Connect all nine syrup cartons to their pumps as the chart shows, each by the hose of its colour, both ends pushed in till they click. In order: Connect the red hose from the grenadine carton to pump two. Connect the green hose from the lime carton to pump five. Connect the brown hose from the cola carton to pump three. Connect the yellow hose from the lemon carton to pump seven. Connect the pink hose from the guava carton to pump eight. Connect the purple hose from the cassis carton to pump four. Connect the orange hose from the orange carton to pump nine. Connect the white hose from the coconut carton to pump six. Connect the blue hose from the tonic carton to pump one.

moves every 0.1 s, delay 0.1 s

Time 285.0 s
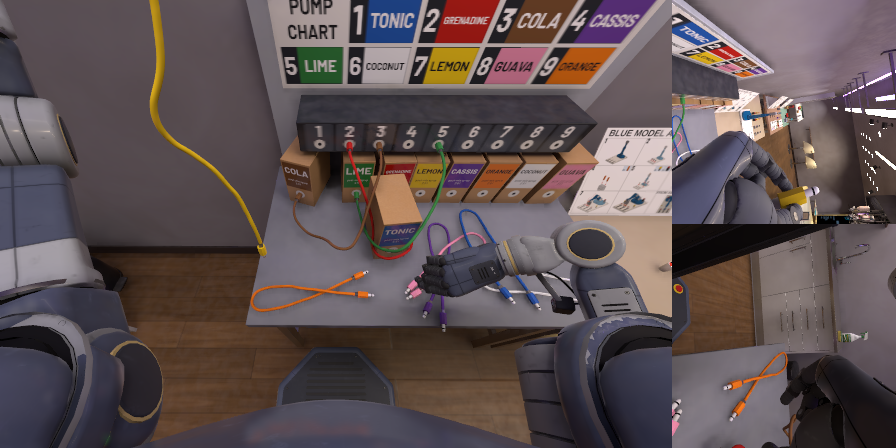C555 R550621298466580550418500443026t515518624i515576625m506543574r490540566l479539559e609609225 L464474335572468438431463438005t516468624i516441625m507454562r490457556l478458550e408544303 E500555

hold
hold
hold
hold
hold
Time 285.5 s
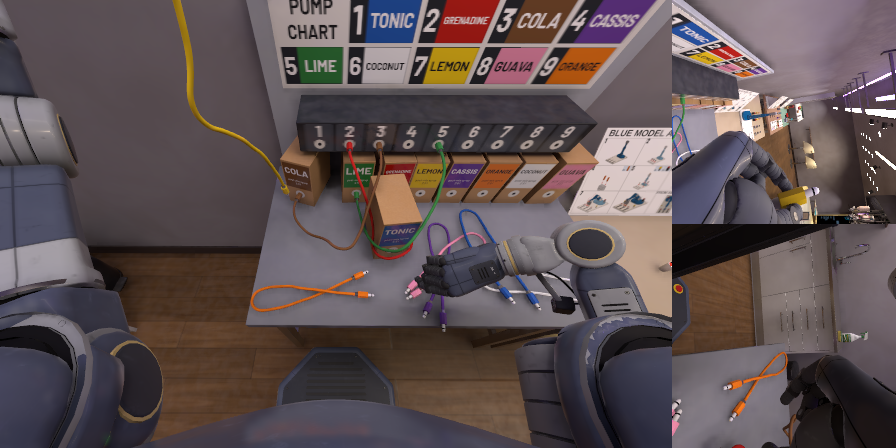C555 R550621298466580550418500443026t515518624i515576625m506543574r490540566l479539559e609609225 L464474335572468438431463438005t516468624i516441625m507454562r490457556l478458550e408544303 E500555

hold
hold
hold
hold
hold
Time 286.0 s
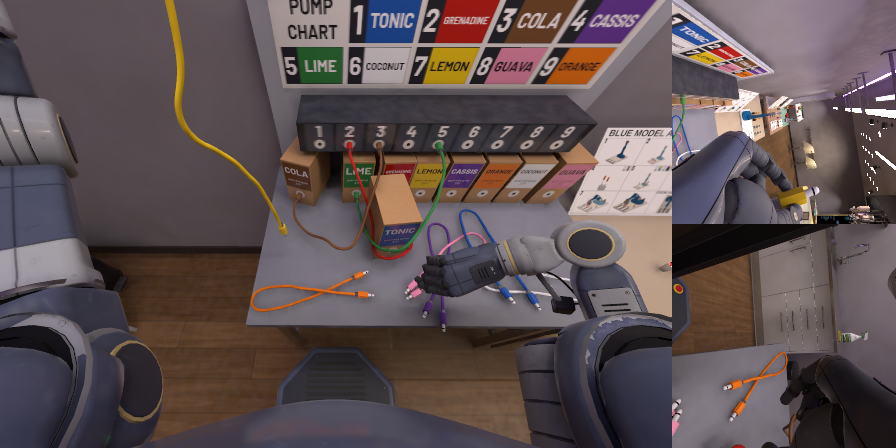C555 R550621298466580550418500443026t515518624i515576625m506543574r490540566l479539559e609609225 L464474335572468438431463438005t516468624i516441625m507454562r490457556l478458550e408544303 E500555

hold
hold
hold
hold
hold
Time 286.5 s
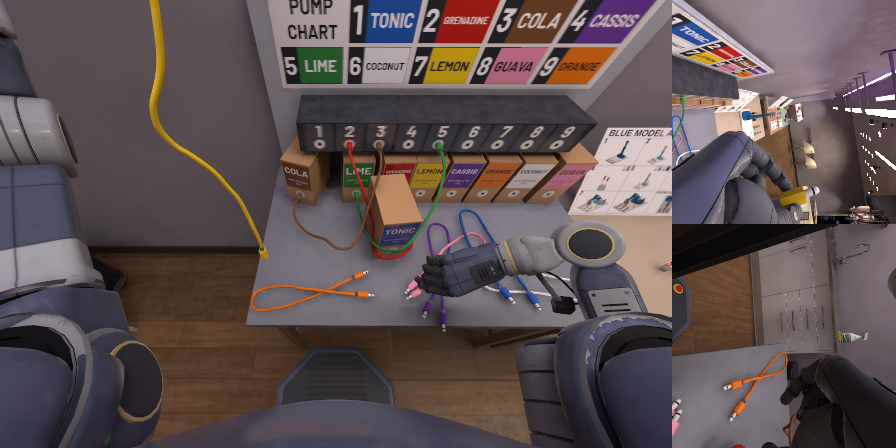C555 R550621298466580550418500443026t515518624i515576625m506543574r490540566l479539559e609609225 L464474335572468438431463438005t516468624i516441625m507454562r490457556l478458550e408544303 E500555

hold
hold
hold
hold
hold
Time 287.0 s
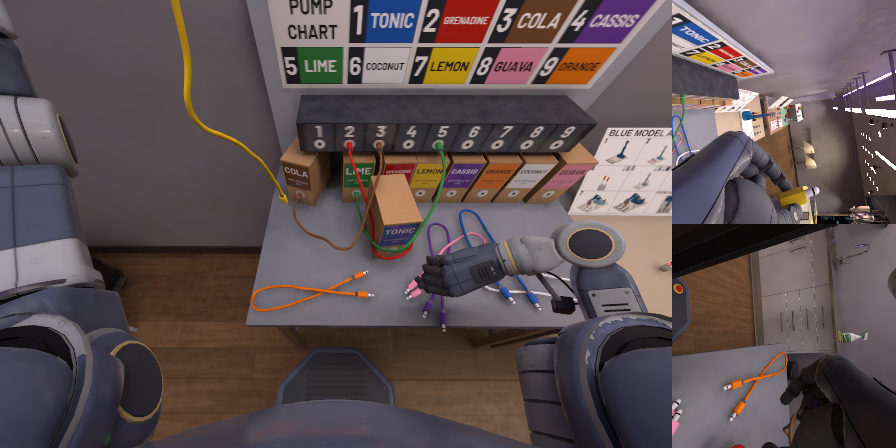C555 R550621298466580550418500443026t515518624i515576625m506543574r490540566l479539559e609609225 L464474335572468438431463438005t516468624i516441625m507454562r490457556l478458550e408544303 E500555

hold
hold
hold
hold
hold
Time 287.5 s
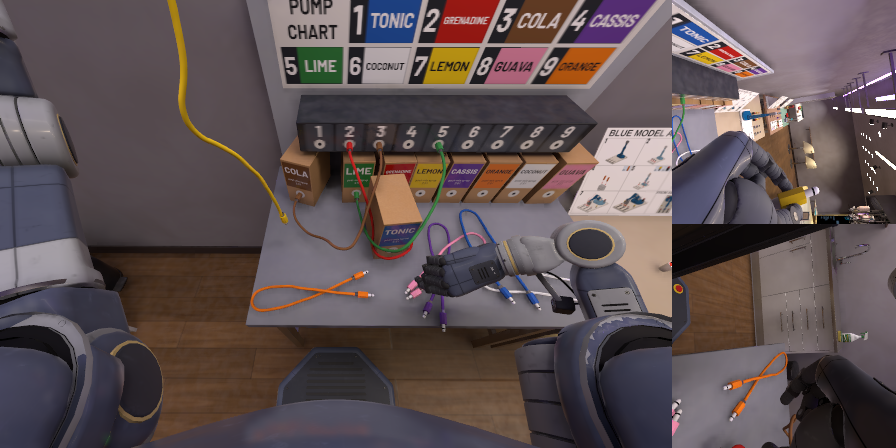C555 R550621298466580550418500443026t515518624i515576625m506543574r490540566l479539559e609609225 L464474335572468438431463438005t516468624i516441625m507454562r490457556l478458550e408544303 E500555

hold
hold
hold
hold
hold
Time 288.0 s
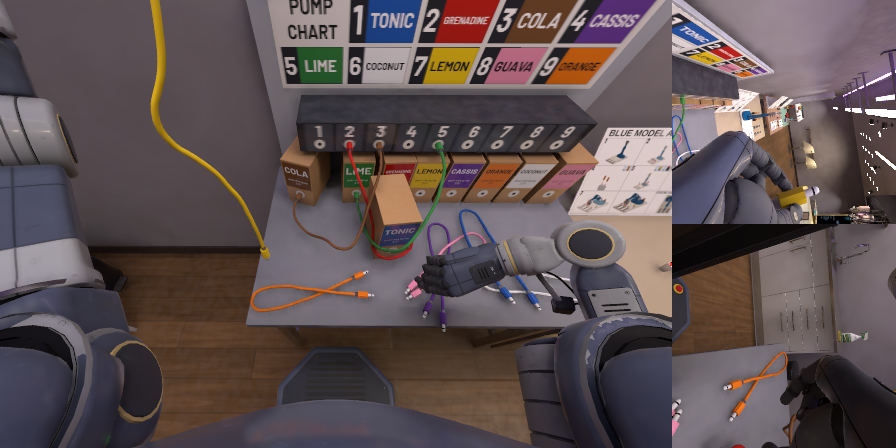C555 R550621298466580550418500443026t515518624i515576625m506543574r490540566l479539559e609609225 L464474335572468438431463438005t516468624i516441625m507454562r490457556l478458550e408544303 E500555

hold
hold
hold
hold
hold
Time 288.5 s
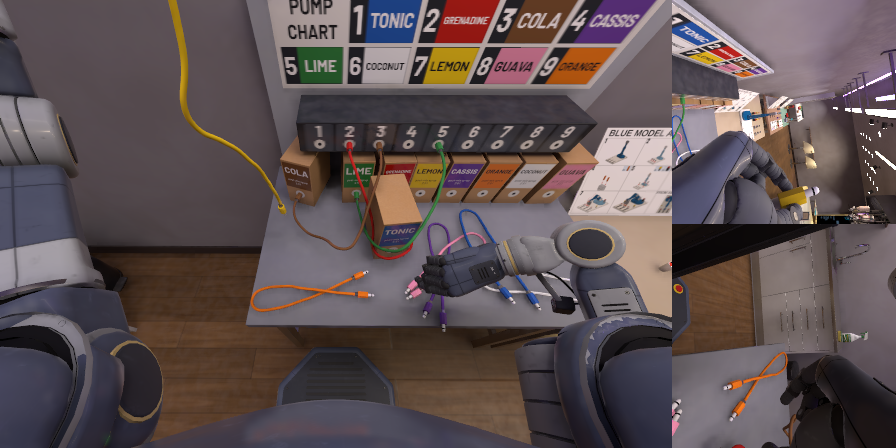C555 R550621298466580550418500443026t515518624i515576625m506543574r490540566l479539559e609609225 L464474335572468438431463438005t516468624i516441625m507454562r490457556l478458550e408544303 E500555

hold
hold
hold
hold
hold
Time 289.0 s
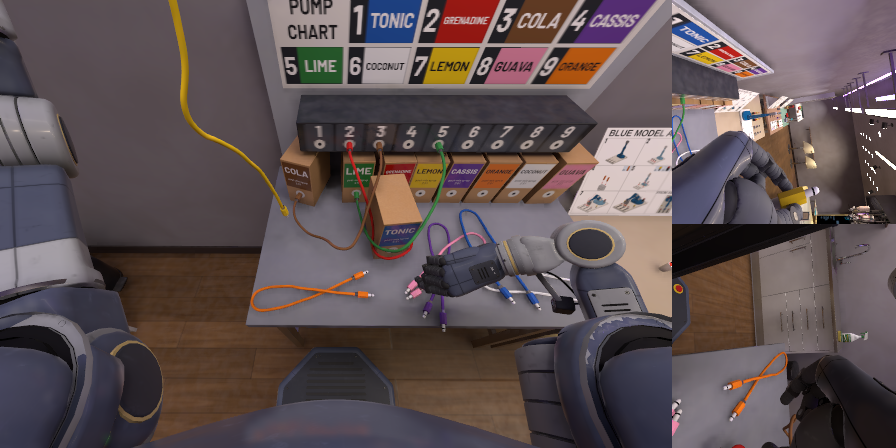C555 R550621298466580550418500443026t515518624i515576625m506543574r490540566l479539559e609609225 L464474335572468438431463438005t516468624i516441625m507454562r490457556l478458550e408544303 E500555

hold
hold
hold
hold
hold
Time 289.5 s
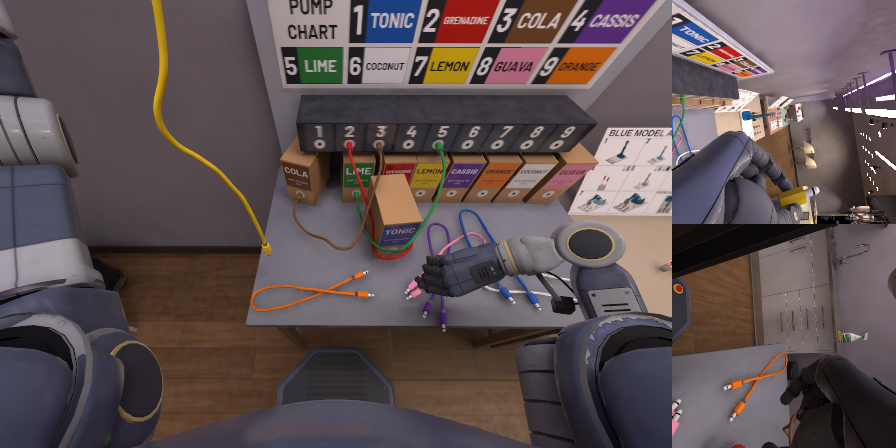C555 R550621298466580550418500443026t515518624i515576625m506543574r490540566l479539559e609609225 L464474335572468438431463438005t516468624i516441625m507454562r490457556l478458550e408544303 E500555

hold
hold
hold
hold
hold
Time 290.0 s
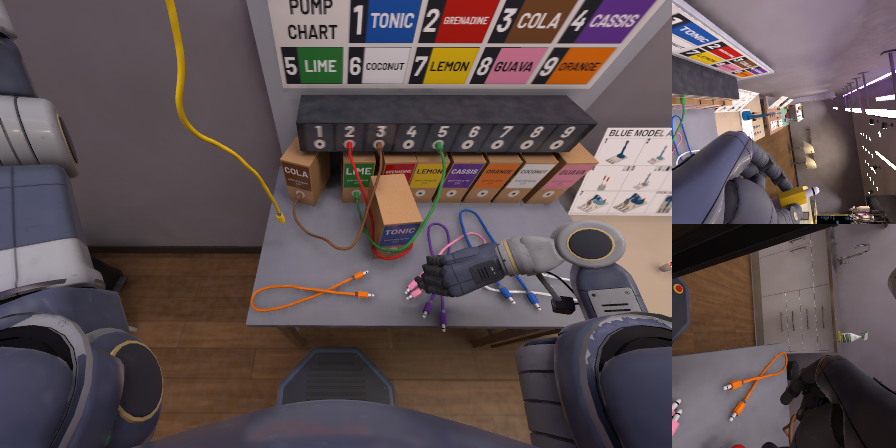C555 R550621298466580550418500443026t515518624i515576625m506543574r490540566l479539559e609609225 L464474335572468438431463438005t516468624i516441625m507454562r490457556l478458550e408544303 E500555

hold
hold
hold
Lt503486496m500501501l500500501
hold
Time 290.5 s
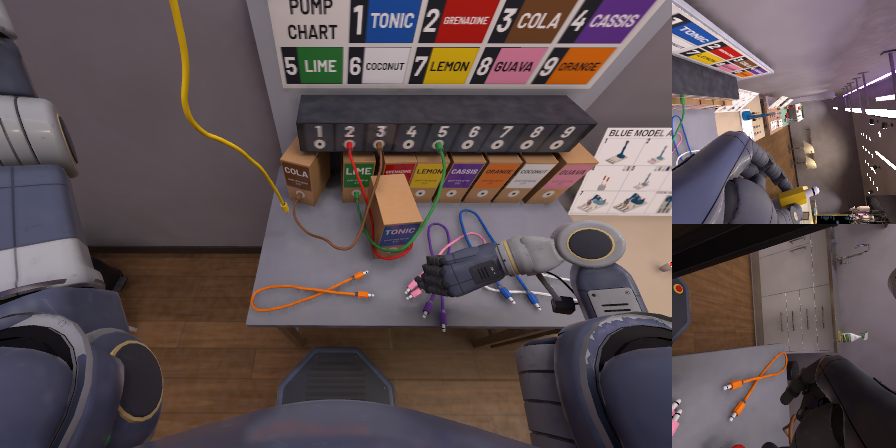C555 R550621298466580550418500443026t515518624i515576625m506543574r490540566l479539559e609609225 L464474335572468438431463438005t516468624i516441625m507454562r490457556l478458550e408544303 E500555

hold
hold
hold
hold
hold
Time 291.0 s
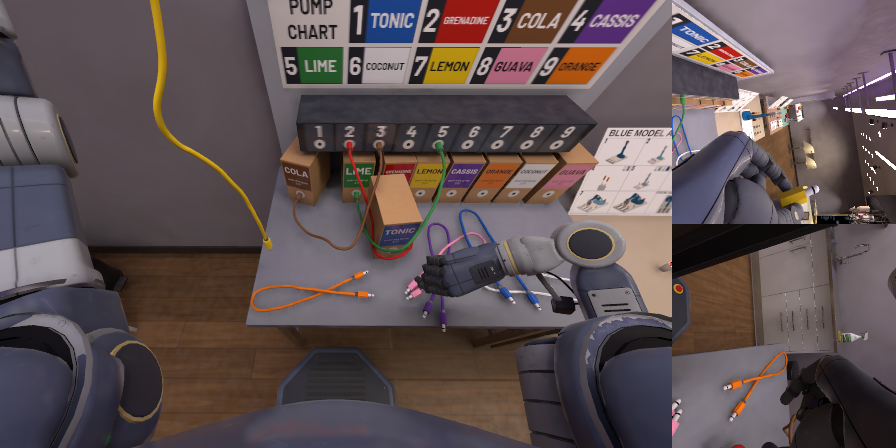C555 R550621298466580550418500443026t515518624i515576625m506543574r490540566l479539559e609609225 L464474335572468438431463438005t517468624i516441625m507455563r490457556l478458551e408544303 E500555

hold
hold
Lt501486495
hold
hold
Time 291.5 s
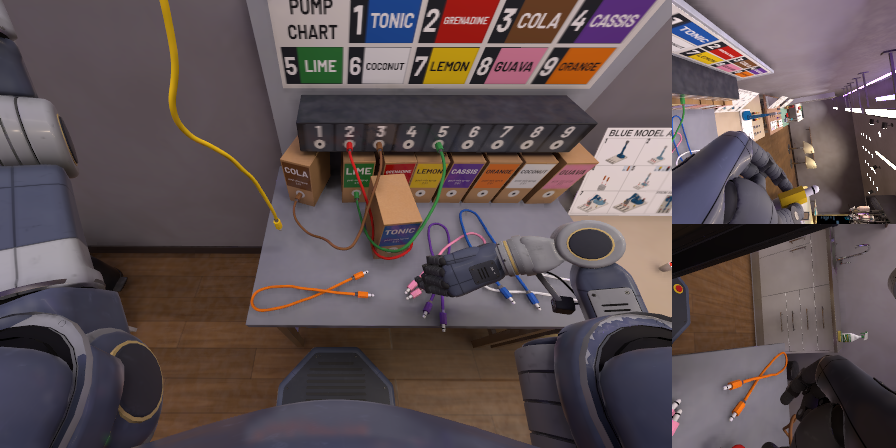C555 R550621298466580550418500443026t515518624i515576625m506543574r490540566l479539559e609609225 L464474335572468438431463438005t517468624i516441625m507455563r490457556l478458551e408544303 E500555

hold
hold
hold
hold
hold
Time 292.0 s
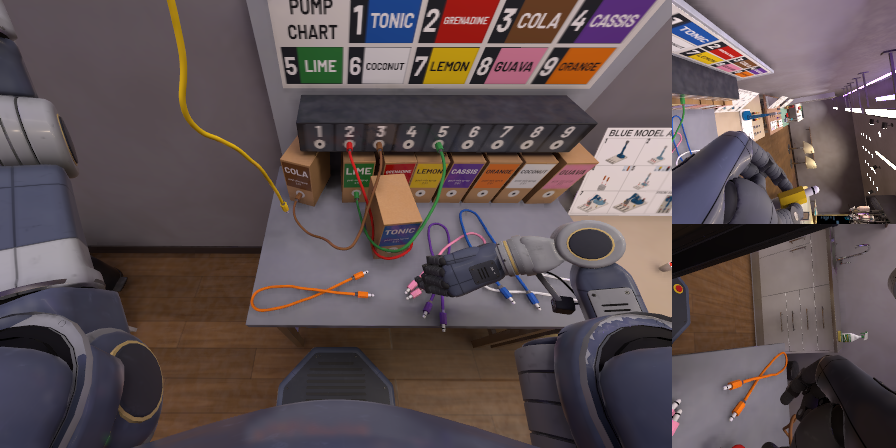C555 R550621298466580550418500443026t515518624i515576625m506543574r490540566l479539559e609609225 L464474335572468438431463438005t517468624i516441625m507455563r490457556l478458551e408544303 E500555

hold
hold
hold
hold
hold
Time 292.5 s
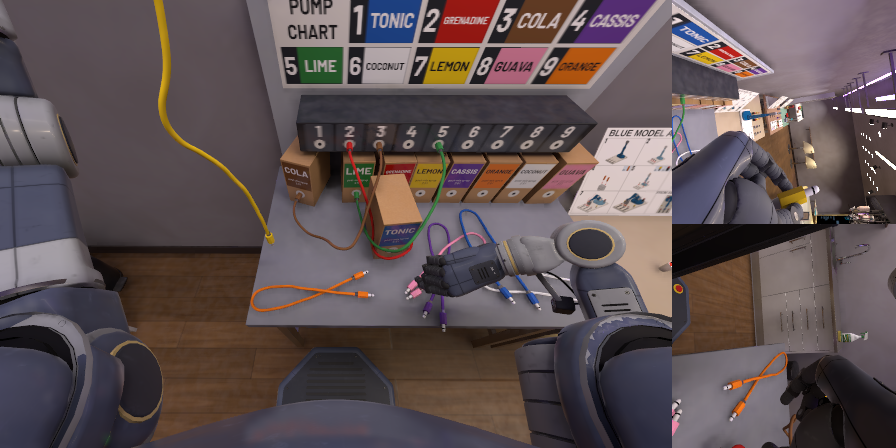C555 R550621298466580550418500443026t515518624i515576625m506543574r490540566l479539559e609609225 L464474335572468438431463438005t517468624i516441625m507455563r490457556l478458551e408544303 E500555

hold
hold
hold
hold
hold
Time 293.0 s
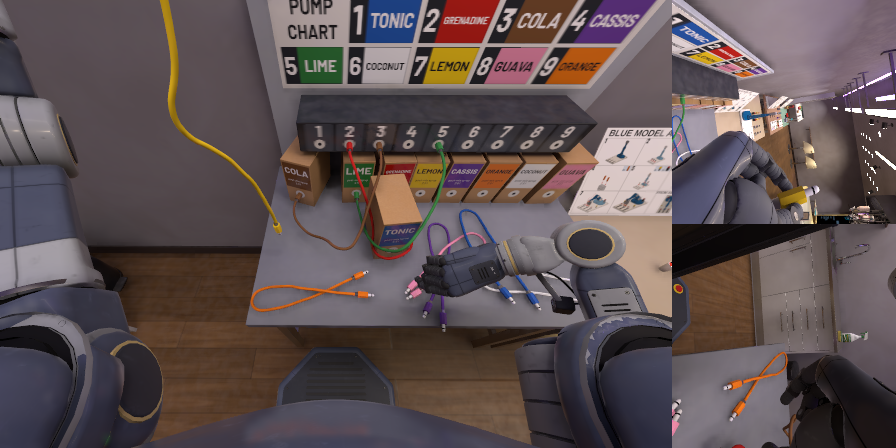C555 R550621298466580550418500443026t515518624i515576625m506543574r490540566l479539559e609609225 L464474335572468438431463438005t517468624i516441625m507455563r490457556l478458551e408544303 E500555

hold
hold
Lt500486496
hold
hold
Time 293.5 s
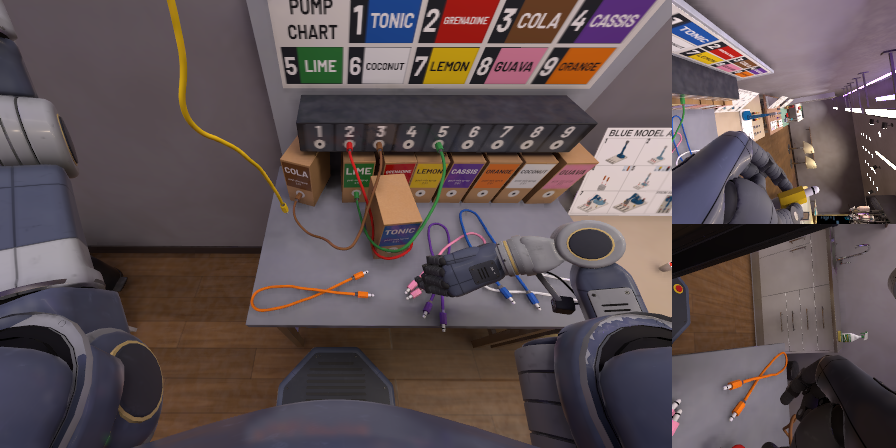C555 R550621298466580550418500443026t515518624i515576625m506543574r490540566l479539559e609609225 L464474335572468438431463438005t517468624i516441625m507455563r490457556l478458551e408544303 E500555

hold
hold
hold
hold
hold
